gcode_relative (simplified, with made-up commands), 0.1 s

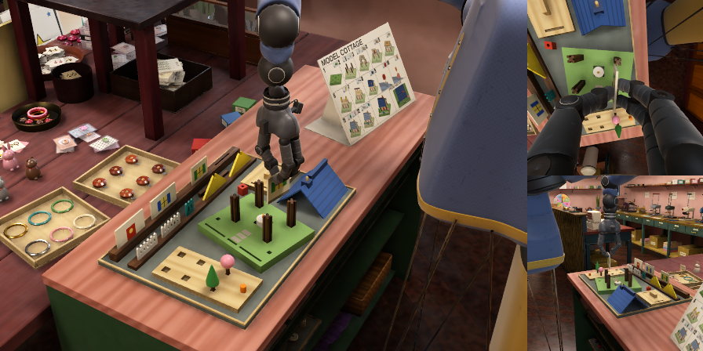R 498 45 211, -4 2 -100, -90 43 4, 0, tips 0 -10 176, 15 10 178, -15 10 178. Camera 94 1303 1107, 27 -78 -57, -94 -33 0

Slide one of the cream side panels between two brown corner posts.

G91 G1 X-1.1 Y1.0 Z-4.5 A0.0 B0.0 C0.0 S0.3
